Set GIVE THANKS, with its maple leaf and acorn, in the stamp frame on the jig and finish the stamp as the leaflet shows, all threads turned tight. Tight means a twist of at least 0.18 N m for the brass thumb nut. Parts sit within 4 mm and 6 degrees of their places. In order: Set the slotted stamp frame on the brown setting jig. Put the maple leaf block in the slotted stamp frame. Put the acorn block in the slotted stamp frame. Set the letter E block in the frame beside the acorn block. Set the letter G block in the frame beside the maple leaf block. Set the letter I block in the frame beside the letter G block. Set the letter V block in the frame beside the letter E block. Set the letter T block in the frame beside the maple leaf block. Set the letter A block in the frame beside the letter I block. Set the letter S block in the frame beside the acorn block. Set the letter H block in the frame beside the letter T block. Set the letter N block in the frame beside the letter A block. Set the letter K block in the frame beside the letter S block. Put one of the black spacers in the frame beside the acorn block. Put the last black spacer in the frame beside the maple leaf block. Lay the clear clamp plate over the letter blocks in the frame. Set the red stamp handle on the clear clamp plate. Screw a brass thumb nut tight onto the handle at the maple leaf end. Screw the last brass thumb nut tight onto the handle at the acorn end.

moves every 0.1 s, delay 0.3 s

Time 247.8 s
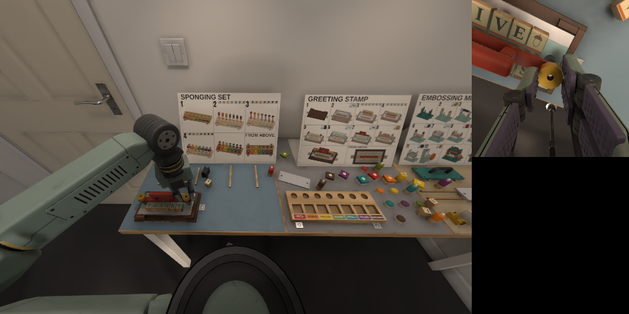C546 R459615317501600500595499530023e411567241 E500546

R500501500500561500500
R500501500500560500500e501495500
R500501500500560500500e500498499
R500501500500561500500e500499500
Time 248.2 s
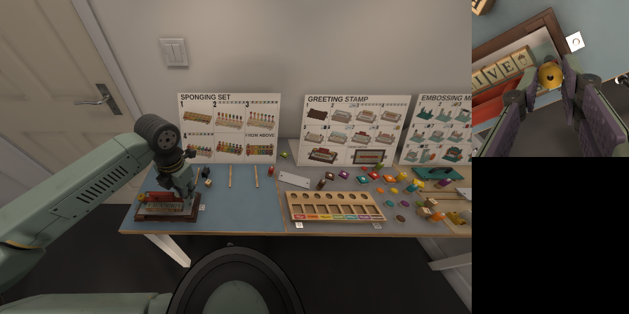C546 R459615317501600499584499446023e411568241 E500546

R500501500500559500500e500500500
R500501500501559500500e500503500
R500501500500561500500e500498499
R500501500500560500500
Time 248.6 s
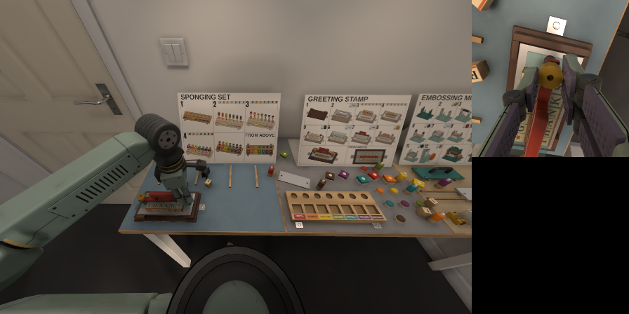C546 R459615317500600499511499401023e411567242 E500546

R500501500501561500500e501498497
R500501500500559500500e500499498
R500501499500558500500
R500501500500549500500
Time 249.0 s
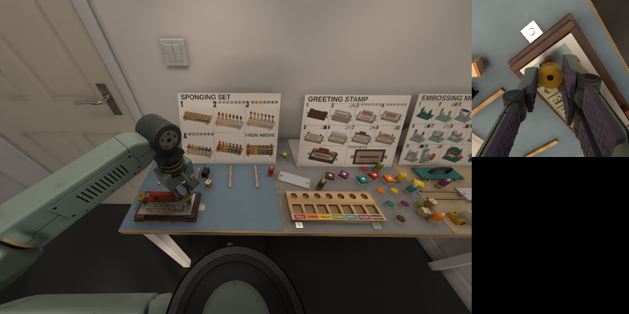C546 R459615317500600500430499428023e411568242 E500546

R500501500500536500500
R500501500500519500500
hold
R500501500500501500500
